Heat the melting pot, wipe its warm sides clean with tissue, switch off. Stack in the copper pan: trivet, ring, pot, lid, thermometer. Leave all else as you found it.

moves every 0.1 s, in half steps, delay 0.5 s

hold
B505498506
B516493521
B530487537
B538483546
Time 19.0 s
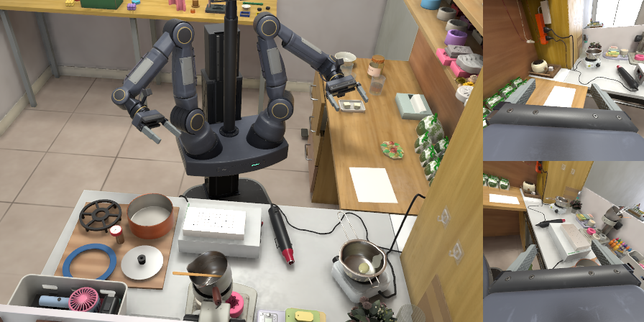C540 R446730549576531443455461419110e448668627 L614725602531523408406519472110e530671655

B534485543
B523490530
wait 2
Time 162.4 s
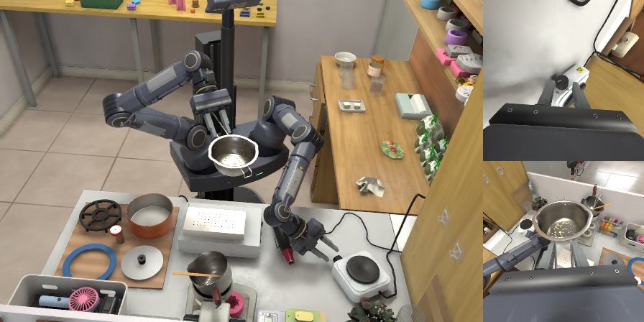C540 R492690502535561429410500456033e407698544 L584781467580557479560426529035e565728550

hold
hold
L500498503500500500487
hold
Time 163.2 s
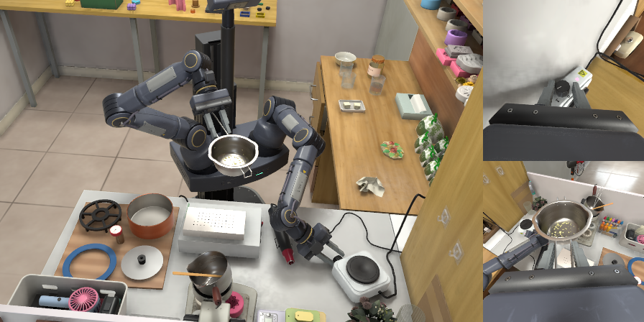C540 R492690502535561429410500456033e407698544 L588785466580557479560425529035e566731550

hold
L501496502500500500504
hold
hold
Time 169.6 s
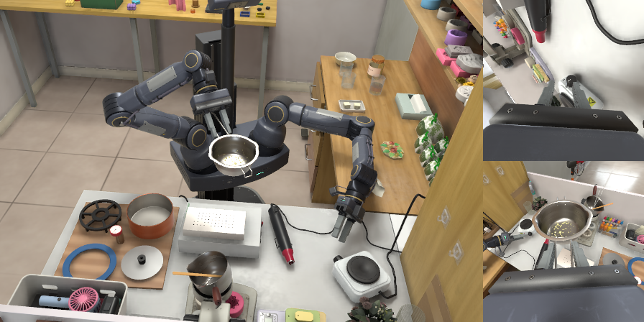C540 R492690502535561429410500456033e407697544 L587773478460555427568571516035e626749597

L480482520502524473500
L480484520500524473500
L480488520500526473500
L480488517499528476500
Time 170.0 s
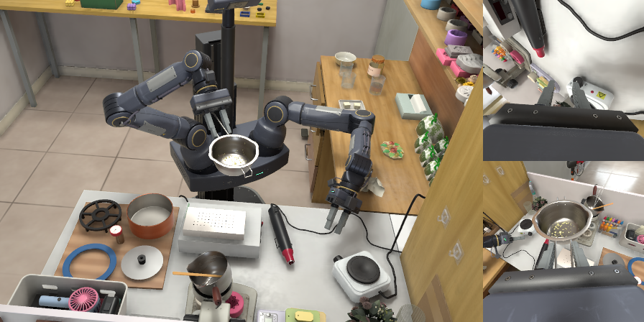C540 R492690502535561429410500456033e407698544 L582768482463565434585553504035e625741596

L482488516499528476500
L484490515498528477500
L482492516499528478500e492496486
L482494516499528478500
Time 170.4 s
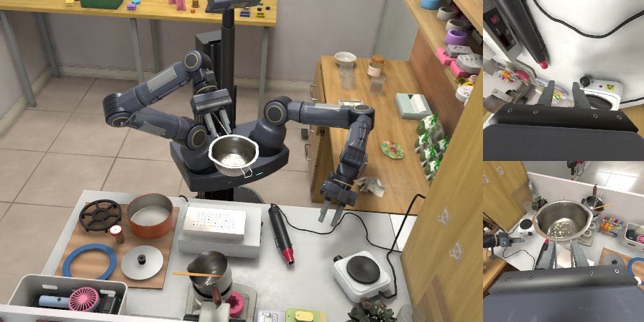C540 R492690502535561429410500456033e407698544 L577765487466573440593534488035e623734595

L482496513496530478500
L484496512496530478500
L485496514496530478500
L487496512496530478500
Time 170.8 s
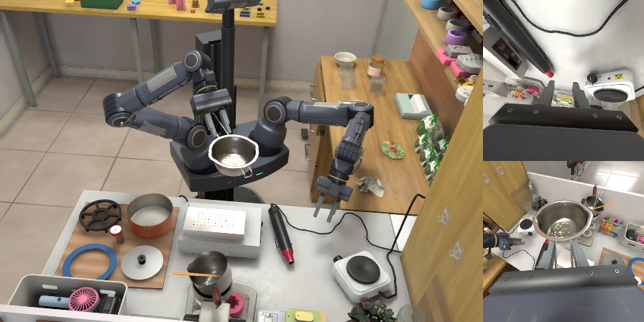C540 R492690502535561429410500456033e407698544 L573763490468578447593516467035e621730593

L486498511496530481500
L486498511496530481500e493502488
L487498510496530481500
L486498511497532480500
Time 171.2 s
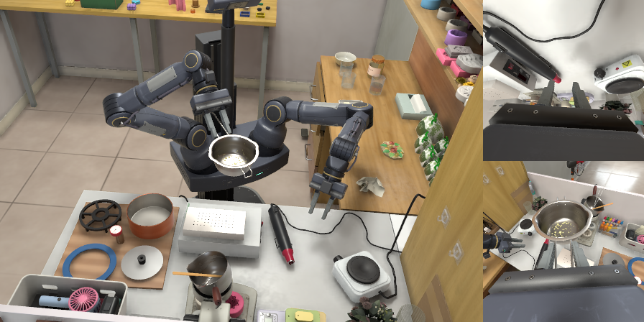C540 R492690502535561429410500456033e407698544 L570762492470582452585500447035e620729591

L488498511496530478500
L488498511494530479500
L487496510496530481500
L487496510497530480500e490496487
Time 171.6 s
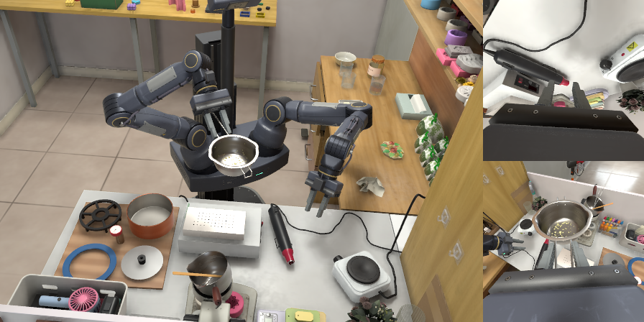C540 R492690502535561429410500456033e407698544 L567762494472585456569486429035e618728589

L488496511499530478500e490496487
L487496512497530480500e492494489
L488494511497530480500
L490494513499530478500
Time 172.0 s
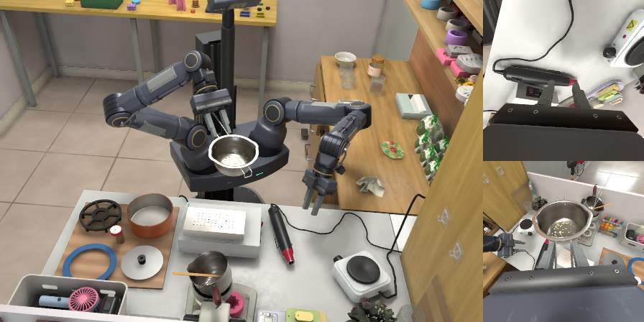C540 R492690502535561429410500456033e407698544 L564762496476588459548474416035e617726587

L488494511499530478500
L488492511499530478500
L490492513499530478500
L490492513499530478500e487492490
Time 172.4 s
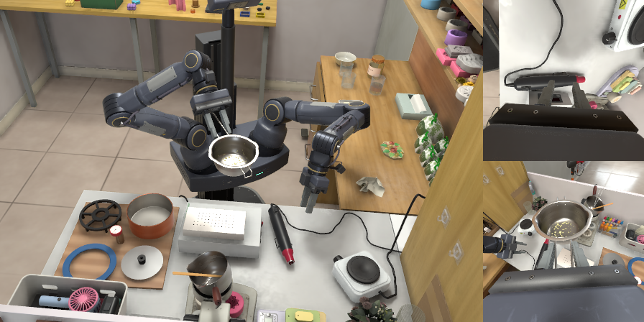C540 R492690502535561429410500456033e407698544 L561761498481591462522467408035e615725585

L490492513499530478500e487492490
L488492511499530478500e487490490
L488490511499530478500e487490490
L490492510500530477500
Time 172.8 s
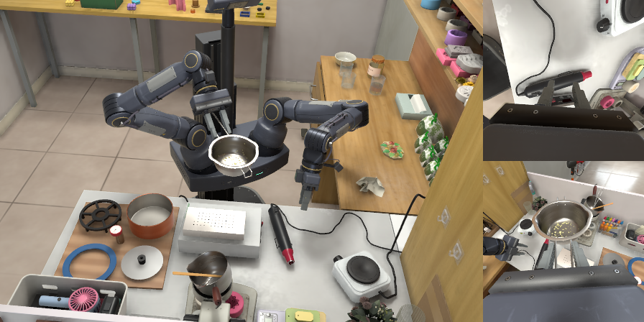C540 R492690502535561429410500456033e407698544 L559760501488593465495464407035e612721583

L490492510502530479500
L488490511500530480500
L488490511500530480500
L490492510499530478500
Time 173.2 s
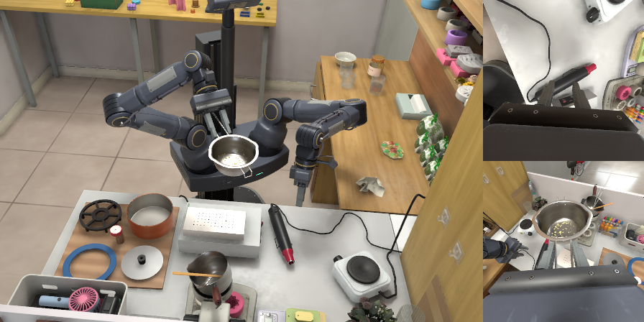C540 R492690502535561429410500456033e407698544 L557759503496594466468467411035e609719581

L490494510499530478500
L490492510502530479500e490494493
L490492510502530479500e488496491
L489492508500530480500
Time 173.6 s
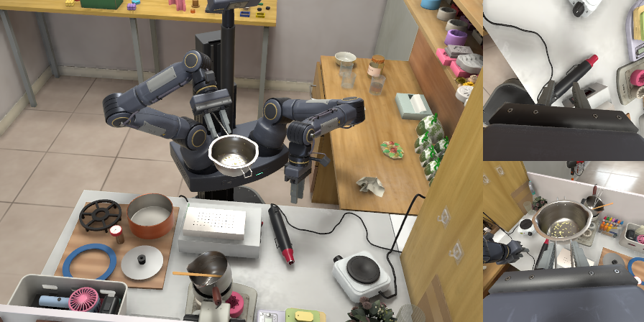C540 R492690502535561429410500456033e407698544 L554757505503594466444474421035e606716580

L490494507500528480500
L490494507500526483500
L493494508500520487500
L496496505500514490500
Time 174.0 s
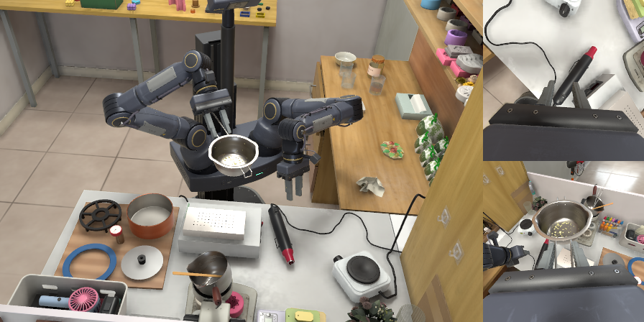C540 R492690502535561429410500456033e407698544 L552755506511593465424485437035e604713578

hold
L500498503499502498500
hold
L500498503500500500500
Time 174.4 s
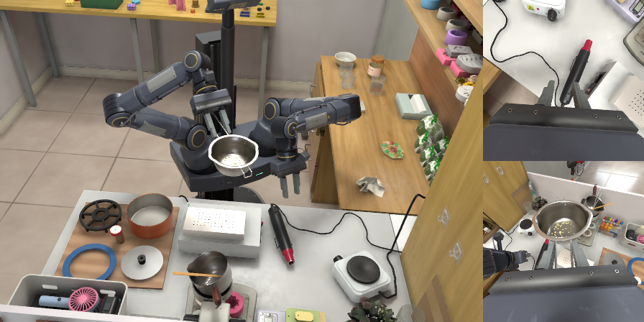C540 R492690502535561429410500456033e407698544 L550754508516591462411497454035e601711578

hold
B500500498
B500498491
B500495482
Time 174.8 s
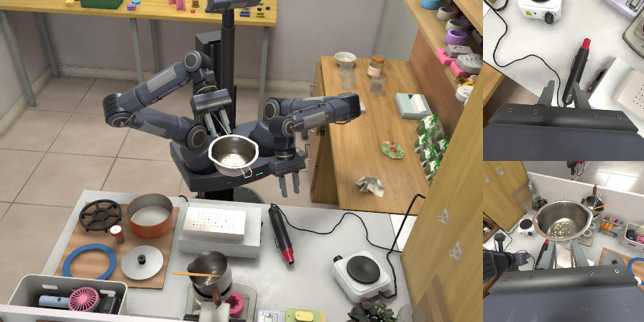C540 R492690502535561429410500456033e407698544 L550754508518590461409500458035e601710578

B500492472
B500490463
B500489455
B499487446
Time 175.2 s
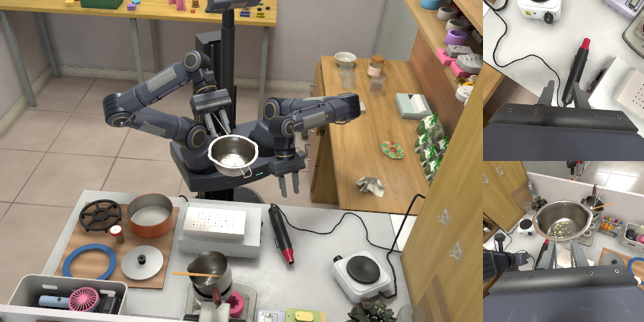C540 R491690502534561428410500457033e406698545 L548754507517591461409500459035e600710576

B499484439
B500483434
B500482428
B499481424
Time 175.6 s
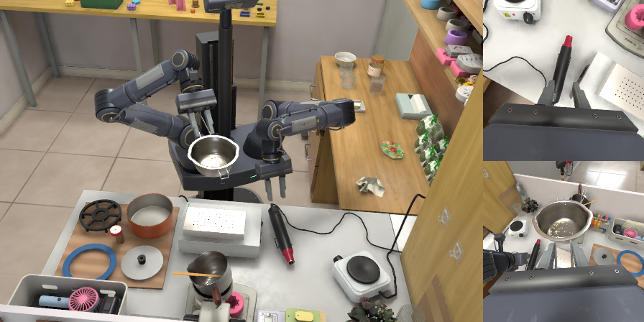C540 R477690501528561426406500465033e399698550 L535754502514591460406500467035e594710568

B499479421
B499479421
B499479419
B499480420
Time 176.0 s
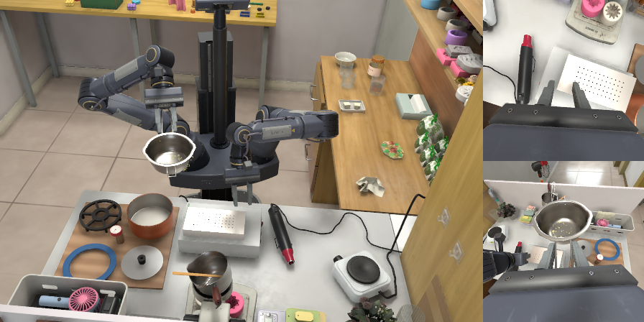C540 R448690504513561422401500483033e381698566 L505754494506591458401500485035e577710549

B499480421
B499481425
B499482430
B499483436
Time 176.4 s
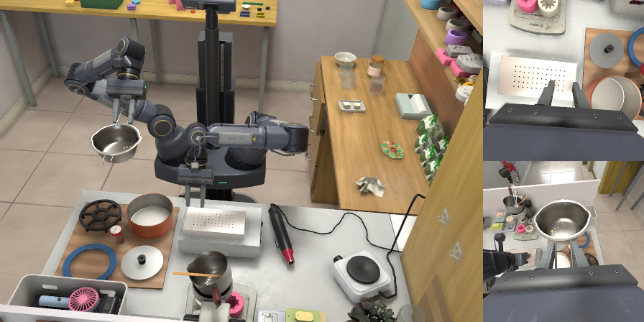C540 R413690516494561421400500507033e363698592 L466754493496591458400500509035e549710529

B499485441
B500487448
B500489455
B500490464
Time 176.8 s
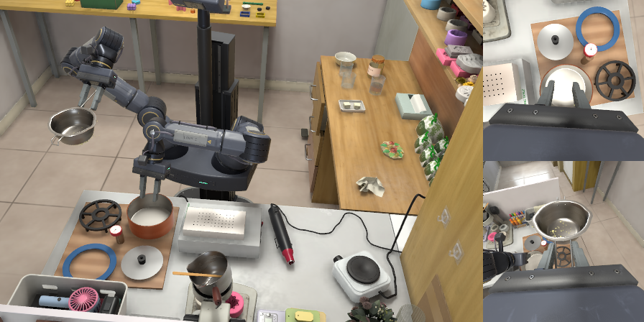C540 R383690536476561425405500531033e352698621 L428754500486591460405500532035e517710516

B500493474
B500496483
B500498492
hold
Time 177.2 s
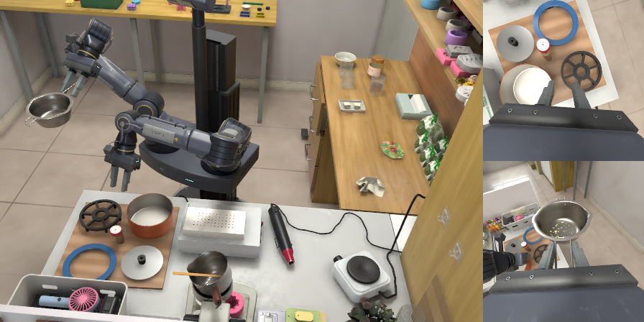C540 R363690556462561430412500548033e348698649 L401754513479591463413500549035e487710511

hold
hold
L498512494500500500540
L493528488500502500540
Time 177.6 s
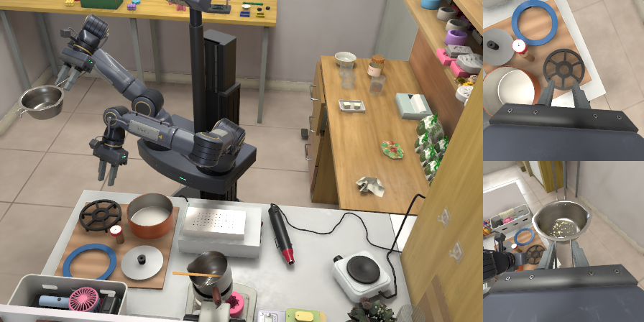C540 R357690562458561433415500553033e348698656 L393754517477591464416500554035e480710511

L486550475500502500540
L480568467500502500540e488542481
L479578466500502500500e487550480
L480578467500502500500e490546483
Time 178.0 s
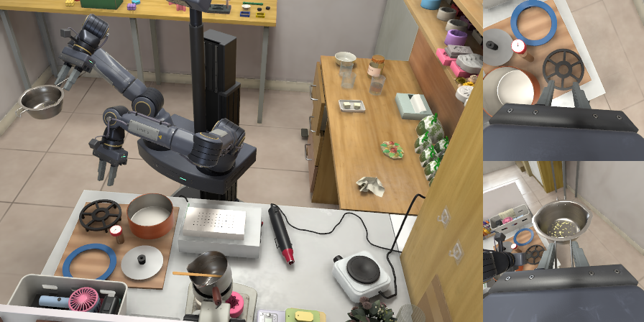C540 R357690562458561433415500553033e348698657 L393754517477591464416500554035e479710511

L485566476498502501500e490540487
L492552486
L497544492
L500534497
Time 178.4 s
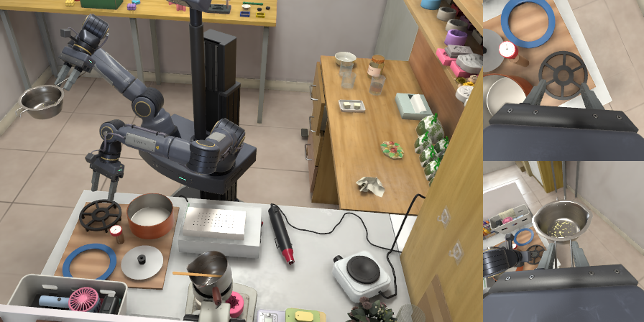C540 R357690562458561433415500553033e347698657 L388769510477591465417500556079e476719508

L502522499
L500514500
hold
hold
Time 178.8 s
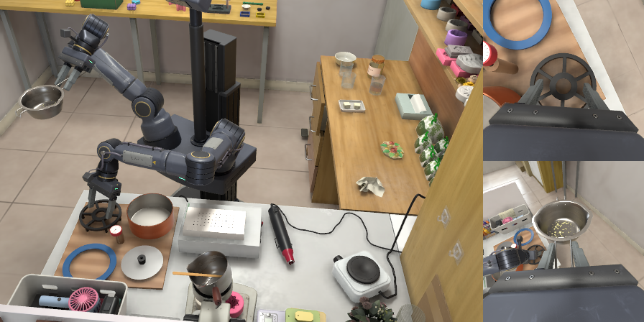C540 R357690562458561433415500553033e348698657 L386781507477591465417500556079e475724506

hold
L503498500500502500472
hold
hold
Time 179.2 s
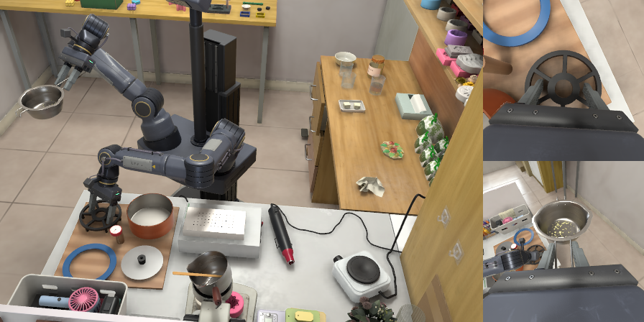C540 R357690562458561433415500553033e348698657 L386786506476591465417500556079e474727505

hold
hold
hold
hold
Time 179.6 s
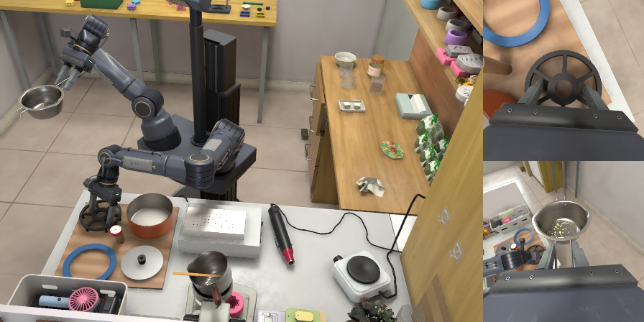C540 R357690562458561433415500553033e348698657 L386786506476591465418500557079e474727505

hold
hold
hold
L501492502
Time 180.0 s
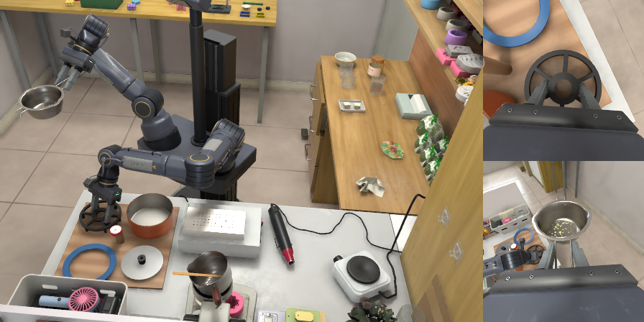C540 R357690562458561433415500553033e348698657 L386786506476591465418500557059e475727505

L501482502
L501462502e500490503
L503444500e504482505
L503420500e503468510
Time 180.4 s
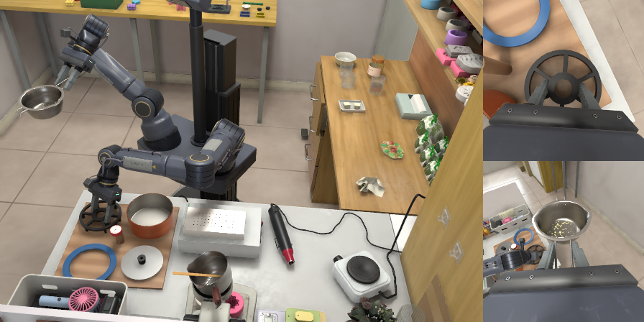C540 R357690562458561433415500553033e348698657 L386786506476591465418500557059e475727505

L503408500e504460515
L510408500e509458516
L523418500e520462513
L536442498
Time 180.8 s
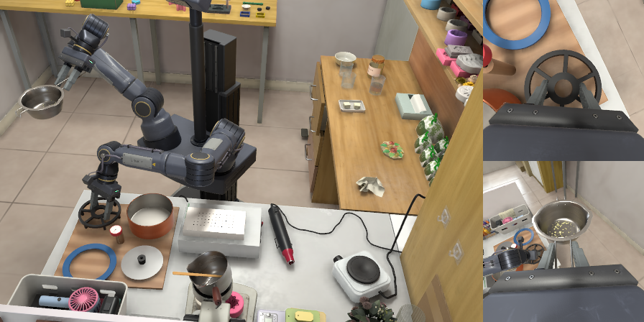C540 R357690562458561433415500553033e347698657 L386779506476591465418500557060e475724506

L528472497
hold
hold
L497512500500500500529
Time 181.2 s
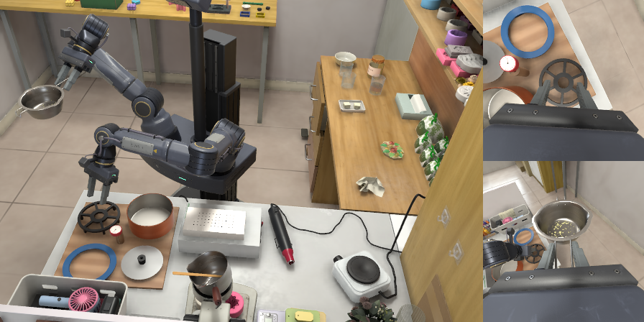C540 R357690562458561433415500553033e348698657 L387762506476591465418500557051e476717508

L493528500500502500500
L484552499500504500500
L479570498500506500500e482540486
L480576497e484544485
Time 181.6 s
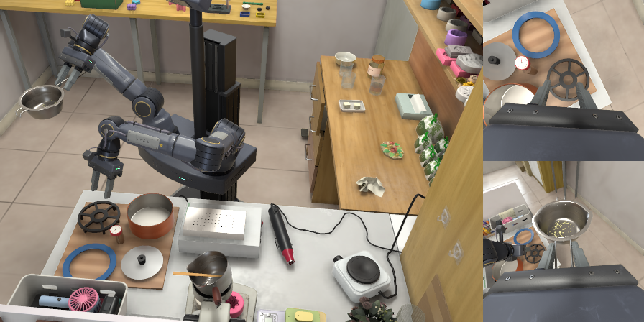C540 R357690562458561433415500553033e348698657 L391756506476591465418500557051e481713509

L483572498501504502500e486540488
L489560498e490534490
L493548498e494528492
L497536500e495522494
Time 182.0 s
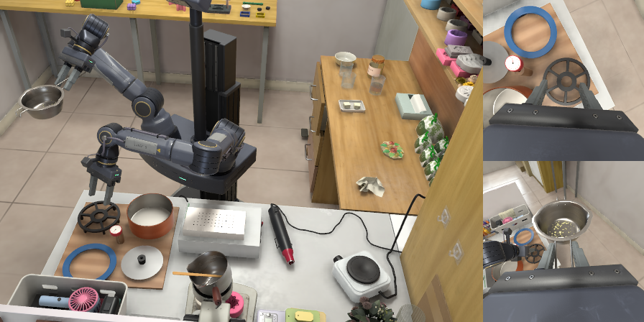C540 R357690562458561433415500553033e348698657 L388765505476591466419501559070e479716508

L500532500
L502522499
L502514499
hold
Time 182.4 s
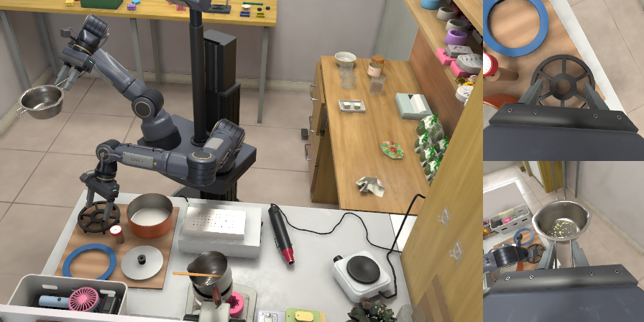C540 R357690562458561433415500553033e348698657 L385780505475591467421500561080e476725505

hold
hold
L501498502498500501469
hold
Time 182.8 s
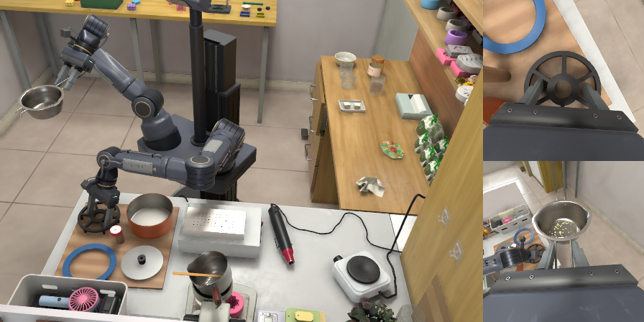C540 R357690562458561433415500553033e348698657 L384786504474591467421500561080e475728504

hold
hold
hold
hold
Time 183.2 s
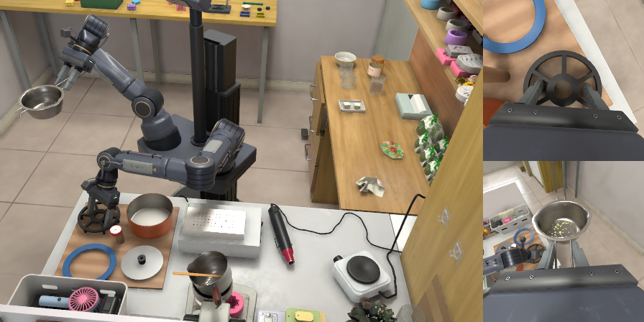C540 R357690562458561433415500553033e348698657 L384786504474591466421500561080e475729504

hold
hold
L502492499
L502482499
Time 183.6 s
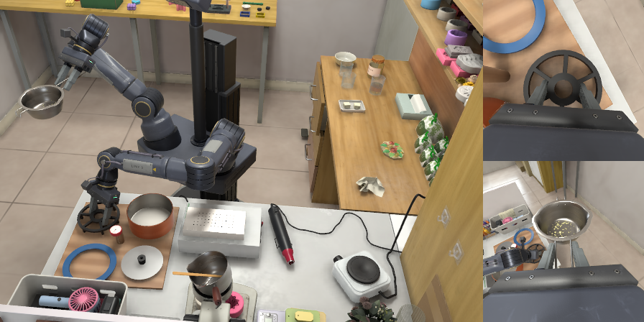C540 R357690562458561433415500553033e348698657 L384786504474591466421500561059e475729504

L501462502
L501442502
L501418502e503468510
L504406502e500466513
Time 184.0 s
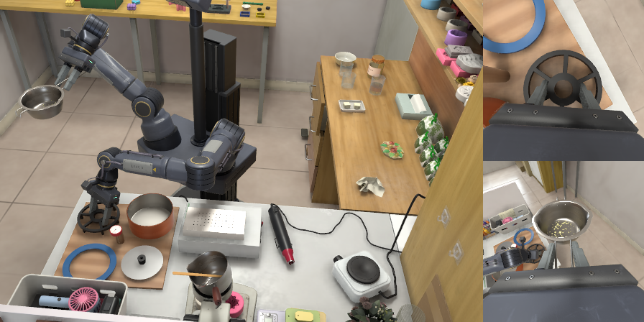C540 R357690562458561433415500553033e348698657 L384786504474591467421500561059e475729504

L513410500e508462514
L526416501e520460513
L546434501500498500500e538466507
L567454499e557474502
